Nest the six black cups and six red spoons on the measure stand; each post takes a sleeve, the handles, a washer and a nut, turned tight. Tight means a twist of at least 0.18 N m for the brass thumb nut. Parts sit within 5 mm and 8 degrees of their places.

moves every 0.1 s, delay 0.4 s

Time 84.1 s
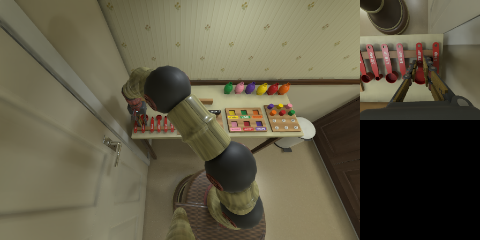C563 R441707352500599489400500497018e494568303

hold
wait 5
R502491499
R502480499
R502463498500499500500
R506454498500497500500
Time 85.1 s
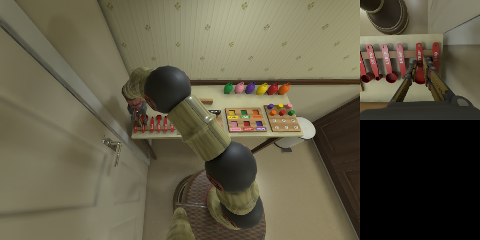C563 R441707353500599489400499498017e494568303

R525458497500489500500
R547471496499480499500
R561485495499474499500
R565494496499471500500
R567499495500469499500
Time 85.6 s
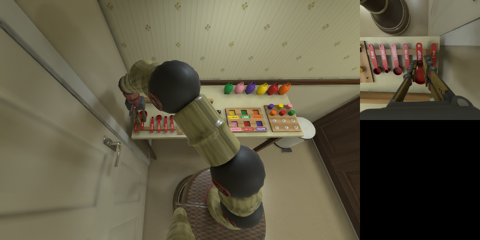C563 R443693352500600490400499494017e498561298

R567499494500469499500
R567498494500469499500
R567499494500470499500
R567499495500470499500
R567499494500470499500
